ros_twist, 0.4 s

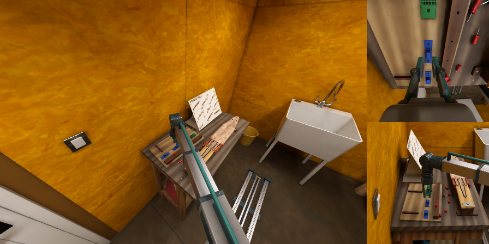R 478 693 75, 0 0 -100, -5 -100 0, 18. Base. Camera 20 226 788, 60 51 -62, 65 -76 0

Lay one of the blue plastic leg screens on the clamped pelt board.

twist: {linear: {x: -0.001, y: -0.001, z: -0.062}, angular: {x: 0.00, y: 0.00, z: -0.07}}
gripper: {position: 0.025}
cmd_vel: {linear: {x: 0.000, y: 0.000}, angular: {z: 0.000}}
